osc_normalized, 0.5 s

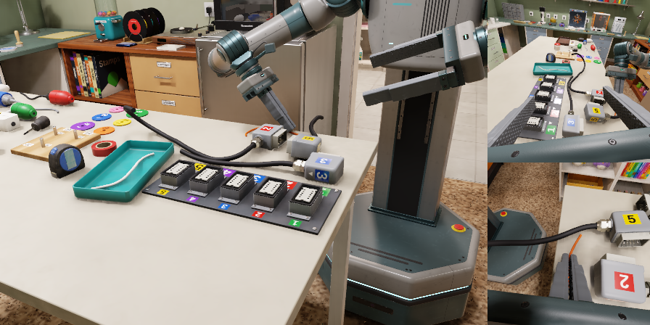R 454 -238 20, -3 63 -78, 100 5 -1, 3. L 665 30 232, 11 -93 -36, -95 -21 24, 128. Camera 1422 221 436, -76 -48 -44, -51 86 -4

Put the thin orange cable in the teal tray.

[0.059, -0.028, 0.436, 0.003, -0.009, -0.065, 1.00, 0.000, 0.000, 0.000, 0.000, 0.000, 0.000, -1.00]
